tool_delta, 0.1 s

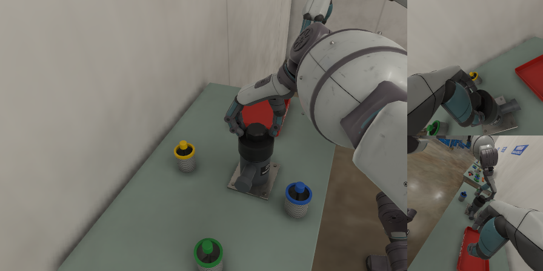R 300 403 849, -1 100 -1, -57 -1 -82, 40, tips 21 28 153, 30 88 155, 6 88 154. L 93 482 562, 1 100 -2, 96 -1 -30, 60, tips 22 -18 153, 30 -98 155, 6 -98 154. Camera 1448, -6 66 75, 100 9 0

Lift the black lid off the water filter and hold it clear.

R500500500500500500500t500500500i500500500m500500500 L500501500501502544501t500500500i500500500m500500500
